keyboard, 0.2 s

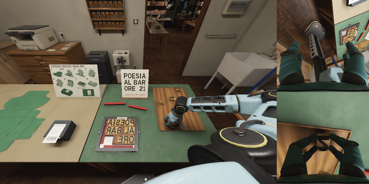R 233 614 307, 0 100 0, -99 0 -13, 29, tips 19 -21 131, 19 24 131, -19 23 131, -19 -22 131. L -474 306 -89, 35 92 16, 28 -27 92, 112, tips 19 66 131, 19 -66 131, -19 -66 131, -19 66 131. Base. Camera 655, 0 70 72, 100 0 0

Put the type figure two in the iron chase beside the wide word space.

R> a9 r18 s3 e1 x15
